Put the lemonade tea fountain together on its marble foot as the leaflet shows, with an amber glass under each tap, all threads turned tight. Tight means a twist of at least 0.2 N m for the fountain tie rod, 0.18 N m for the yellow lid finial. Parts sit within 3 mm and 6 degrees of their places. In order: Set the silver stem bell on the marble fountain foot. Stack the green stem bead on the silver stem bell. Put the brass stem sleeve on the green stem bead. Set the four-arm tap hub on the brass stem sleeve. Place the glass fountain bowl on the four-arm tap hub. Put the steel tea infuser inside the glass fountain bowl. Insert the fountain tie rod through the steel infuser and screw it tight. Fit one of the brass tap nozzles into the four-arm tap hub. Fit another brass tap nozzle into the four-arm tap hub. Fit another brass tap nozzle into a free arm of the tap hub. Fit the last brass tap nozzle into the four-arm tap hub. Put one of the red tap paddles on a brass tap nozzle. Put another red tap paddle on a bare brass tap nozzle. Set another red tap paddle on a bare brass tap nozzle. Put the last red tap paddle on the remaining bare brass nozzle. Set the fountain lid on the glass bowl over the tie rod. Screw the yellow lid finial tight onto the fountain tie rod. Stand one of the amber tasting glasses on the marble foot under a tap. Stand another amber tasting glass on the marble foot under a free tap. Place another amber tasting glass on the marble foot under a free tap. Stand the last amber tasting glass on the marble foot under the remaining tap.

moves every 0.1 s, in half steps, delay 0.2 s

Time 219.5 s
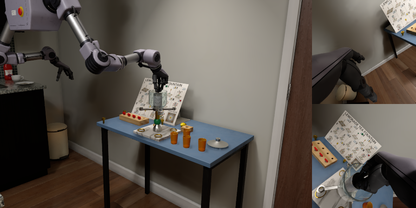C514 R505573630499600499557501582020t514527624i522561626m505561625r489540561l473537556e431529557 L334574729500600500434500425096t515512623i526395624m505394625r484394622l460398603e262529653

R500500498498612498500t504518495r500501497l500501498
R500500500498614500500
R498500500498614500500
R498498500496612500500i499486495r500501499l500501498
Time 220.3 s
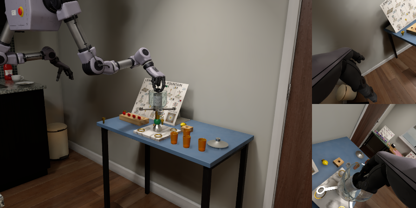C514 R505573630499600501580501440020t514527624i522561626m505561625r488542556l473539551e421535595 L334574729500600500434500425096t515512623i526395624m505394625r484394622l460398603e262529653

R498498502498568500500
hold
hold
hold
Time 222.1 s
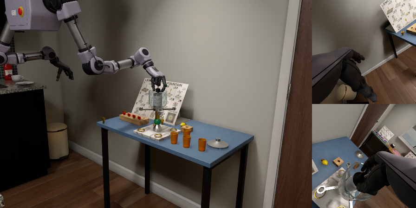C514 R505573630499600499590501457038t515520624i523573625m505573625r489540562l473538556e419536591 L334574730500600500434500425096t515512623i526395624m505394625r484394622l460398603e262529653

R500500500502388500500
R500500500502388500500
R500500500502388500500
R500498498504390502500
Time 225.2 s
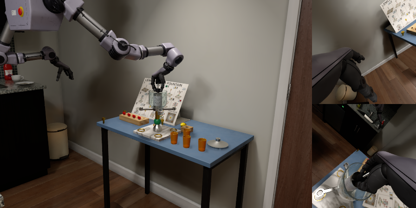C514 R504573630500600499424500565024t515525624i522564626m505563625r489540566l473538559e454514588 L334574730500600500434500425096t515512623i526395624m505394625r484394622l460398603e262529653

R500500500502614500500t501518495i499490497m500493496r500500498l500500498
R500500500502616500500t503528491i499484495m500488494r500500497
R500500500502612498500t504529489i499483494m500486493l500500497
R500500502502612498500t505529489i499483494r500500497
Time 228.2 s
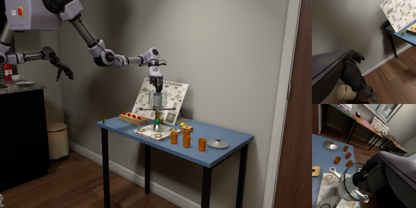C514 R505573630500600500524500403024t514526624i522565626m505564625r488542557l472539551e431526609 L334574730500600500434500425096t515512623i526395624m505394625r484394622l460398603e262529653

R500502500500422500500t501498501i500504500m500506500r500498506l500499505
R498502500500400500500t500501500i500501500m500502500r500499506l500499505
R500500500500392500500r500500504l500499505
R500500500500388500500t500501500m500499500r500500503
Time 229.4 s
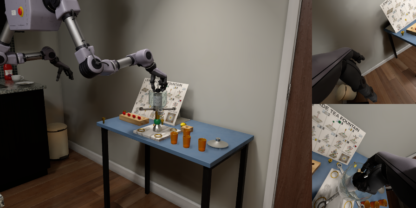C514 R504573630500600498578501563034t515522624i523572626m505571625r489540566l473537559e424534564 L334574730500600500434500425096t515512623i526395624m505394625r484394622l460398603e262529653

R500498500502386502500
R500496498502386502500
R500496498502396502500
R500496500502434504500
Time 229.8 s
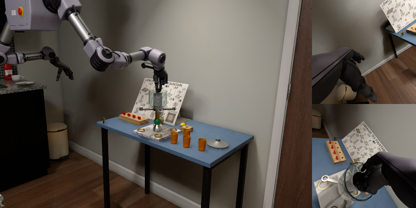C514 R504573630501600499508501600034t515522624i523572626m505571625r489540566l473537559e438524557 L334574729500600500434500425096t515512623i526395624m505394625r484394622l460398603e262529653

R500496502502472504500
hold
hold
hold
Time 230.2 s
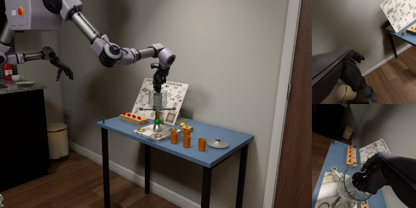C514 R504573630500600500469500595034t515522624i523572626m505571625r489540566l473537559e447520565 L334574729500600500434500425096t515512623i526395624m505394625r484394622l460398603e262529653

hold
R500502500
hold
R500502502
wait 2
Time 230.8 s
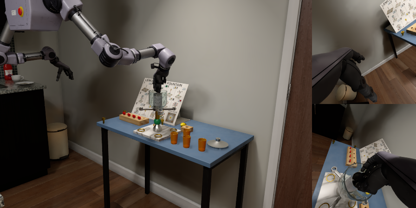C514 R504573630499600500469500595034t515522624i523572626m505571625r489540566l473537559e447520566 L334574730500600500434500425096t515512623i526395624m505394625r484394622l460398603e262529653

hold
Rt500504500i500496500m500497500
R500500498500502500500t500505500i499494500m500495500
Rt500505500
Rt501500500i499494500m500495500
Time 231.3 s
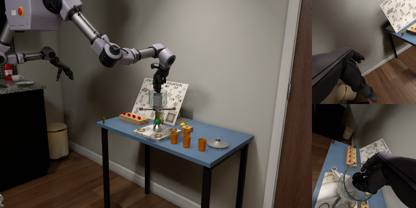C514 R504573630499600500469500595031t515524624i523570626m505570625r489540566l473537559e447520566 L334574730500600500434500425096t515512623i526395624m505394625r484394622l460398603e262529653

R500500502500502498500t500499500i499494500m500495500
R500500502500506498500i499494500m500495500
R500500500500526500500i500498500m500495500
R500500500500550500500m500495500
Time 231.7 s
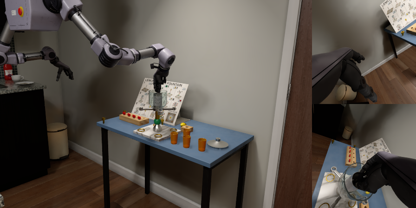C514 R504573630500600500471500596024t515524625i522563626m505564625r489540566l473537559e446520565 L334574730500600500434500425096t515512623i526395624m505394625r484394622l460398603e262529653

R500502498500564500500i500500499m500495500
R500500498500566500500t501513497i499492497m500495497r500500499l500500499
R502500498500570500500t503525493i499486496m500490495r500500497l500500498
R500500498500570500500t504533488i498482494m500485492l500500497
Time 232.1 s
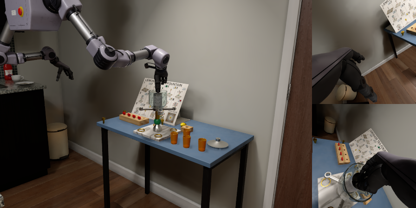C514 R504573630500600500506500600023t514524625i522562626m505561626r489540566l473537559e442522559 L334574730500600500434500425096t515512623i526395624m505394625r484394622l460398603e262529653

R502500500500568498500m500484492r500500497
R502500500500570498500t504528490m500485493r500500497l500500498
R502500500500570498500t504529489m500484492l500500498
R502500498498570500500t505530488i499482493r500500497l500500498
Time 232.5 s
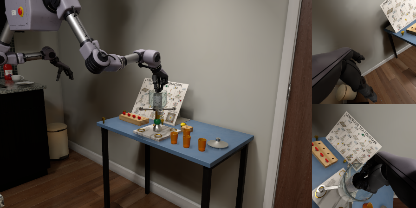C514 R504573630500600500553500585019t514527624i522561626m505561626r489540562l473537557e433527556 L334574730500600500434500425096t515512623i526395624m505394625r484394622l460398603e262529653

R500500498498570500500r500501497l500500498
R500500498498568500500l500501498
R500500498498568500500
R500500498498570500500t505530489r500501498l500501498
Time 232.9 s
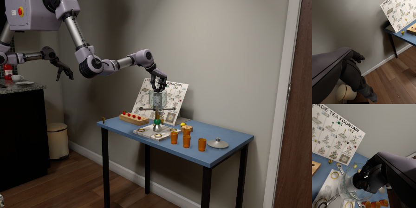C514 R505573630500600500587500549019t514528624i522561626m505561626r488541559l473537554e424534563 L334574730500600500434500425096t515512623i526395624m505394625r484394622l460398603e262529653

R500500498498570500500
R500500498498568500500
R498500498498568500500r500501499l500501499
R498500500498570500500
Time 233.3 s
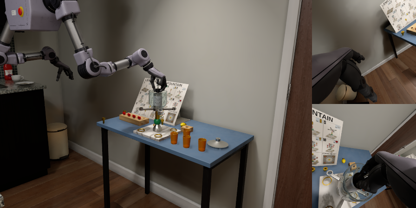C514 R505573630500600500600500502019t514527624i522561626m505561626r488542557l473539552e418537576 L334574730500600500434500425096t515512623i526395624m505394625r484394622l460398603e262529653

R498500500498570502500
R498500500500568502500
R498500498500570502500
R498500500498570502500
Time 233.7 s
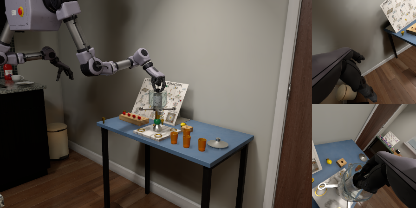C514 R505573630500600500586500448019t514528624i522561626m505561626r488543556l472539551e419536592 L334574730500600500434500425096t515512623i526395624m505394625r484394622l460398603e262529653

R498500500498568502500
R498500500500568502500
R498500500500570502500
R496500500500564502500
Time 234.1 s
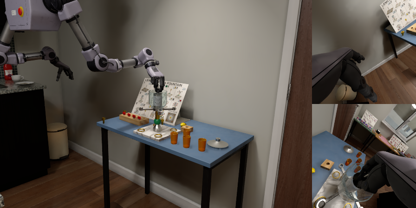C514 R505573630501600500556500417019t514528624i522561626m505561626r488543556l472539551e424532601 L334574729500600500434500425096t515512623i526395624m505394625r484394622l460398603e262529653

R496500500500544502500
hold
hold
hold
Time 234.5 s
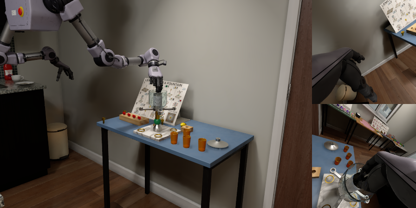C514 R505573629501600500522500402019t513528624i522561626m505561626r488543556l472539551e431526609 L334574729500600500434500425096t515512623i526395624m505394625r484394622l460398603e262529653

R498500500500500500500
hold
hold
hold
R500500500500500500500
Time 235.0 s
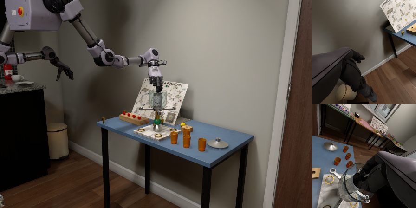C514 R505573629502600500522499402019t513527624i522561626m505561626r488543556l472539551e431526609 L334574730500600500434500425096t515512623i526395624m505394625r484394622l460398603e262529653

hold
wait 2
R498500500500500504500t505522493i499488496m500488494l500501500
R498500502500498506500t501507499i500496499m500496499l500501500
Rt500499500i500501500m500501500l500499500
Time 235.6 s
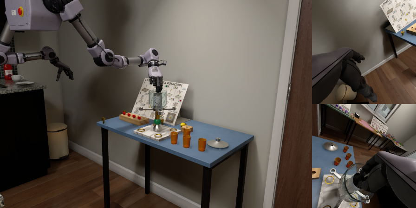C514 R505573629502600500522499402019t513527624i522560626m505561626r488543556l472539551e431526609 L334574730500600500434500425096t515512623i526395624m505394625r484394622l460398603e262529653

Rl500499500
Ri500501500
R498500500500498500500t500499500m500500499
R498500500500494500500t500497499i500502499m500503499
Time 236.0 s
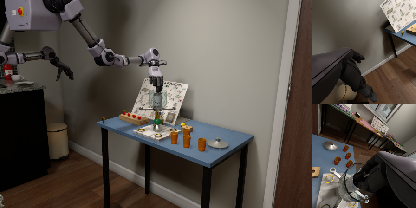C514 R505573629500600499523499403023t513525624i522562626m505563626r488543556l472539551e431526609 L334574729500600500434500425096t515512623i526395624m505394625r484394622l460398603e262529653

R498500500500486500500t501494500i501509499m500508499r500499503l500499503
R500500502502460500500i501511499m500509500r500499505l500499505
R502500502502430500500t501498500i501508499m500505500r500499506
R500502500500408500500t501501500i500502500r500499506l500499505
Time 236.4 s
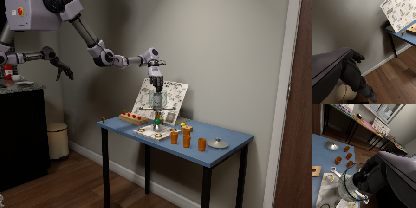C514 R505573630500600499527499404028t513523624i522565625m505566625r488542556l473539552e430526608 L334574730500600500434500425096t515512623i526395624m505394625r484394622l460398603e262529653

R500500498500398500500t501502500r500499505
R500500500500396500500r500499504
R500500500500396498500i500499500l500500501
R500500500502398498500l500500501
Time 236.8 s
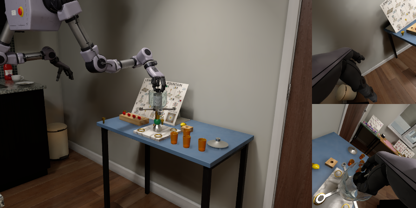C514 R505573630499600500583501444036t515522624i523572625m505572625r489541564l473537558e419536592 L334574730500600500434500425096t515512623i526395624m505394625r484394622l460398603e262529653

R500500500502398500500
R500498500502398500500
R500498500502394500500
R500498500502396502500
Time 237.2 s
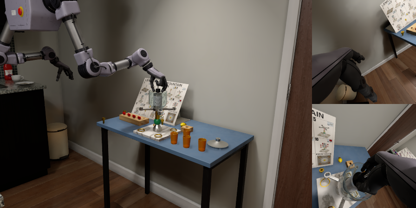C514 R505573630500600499600500505035t515522624i523572625m505572625r489540566l473537559e418537577 L334574729500600500434500425096t515512623i526395624m505394625r484394622l460398603e262529653

R500498500502396502500
R500500500502396502500
R500498500502402502500
R502496500504436500500
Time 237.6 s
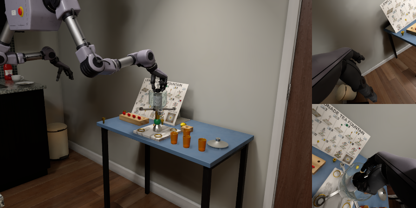C514 R504573630500600499563501578035t515522624i523572625m505572625r489540566l473537559e431529557 L334574729500600500434500425096t515512623i526395624m505394625r484394622l460398603e262529653

hold
hold
R502500500500500502500
hold
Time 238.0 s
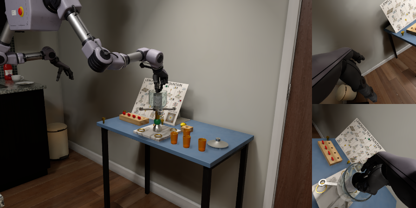C514 R504573630501600500530500595035t515522624i523572625m505572625r489540566l473537559e436525555 L334574729500600500434500425096t515512623i526395624m505394625r484394622l460398603e262529653

hold
R500500498500502500500t500501500i500499500m500498500
Rt500504500i500496500m500495500
R500502500500502500500
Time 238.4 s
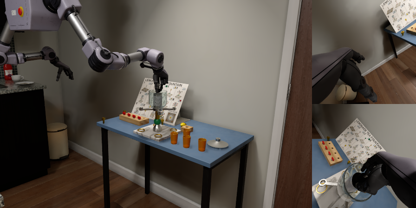C514 R504573630500600500530500595035t515522624i523572625m505572625r489540566l473537559e437525555 L334574730500600500434500425096t515512623i526395624m505394625r484394622l460398603e262529653

Rt500504500i500496500m500495500
R500500500500502500500t500504500i500496500m500495500
R500500500500506500500t500499500i500496500m500495500
R500500500500528500500i500496500m500495500
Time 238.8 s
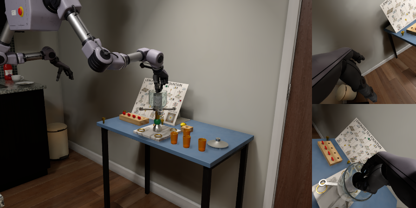C514 R504573630500600500531500595027t515525624i522568625m505567625r489540566l473537559e436525555 L334574730500600500434500425096t515512623i526395624m505394625r484394622l460398603e262529653

R500500502500552500500i500496500m500495500
R498500500500566500500i500496500m500499500
R500500500500572500500i500496500
R500502500498574500500t501506499i500498499m500496498
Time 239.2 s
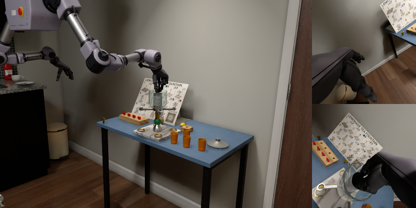C514 R505573630500600500549500587024t515524624i522564625m505562626r489540566l473537559e433527556 L334574729500600500434500425096t515512623i526395624m505394625r484394622l460398603e262529653

R500502500498574500500t502518496i499493498m500490496r500500498l500501498
R500500498498572498500t503528491i499488495m500485493r500500497l500500497
R500500498498572498500t503530489i499486495m500483492
R502500498498574500500t505529489i499485494m500482491r500500497l500500498
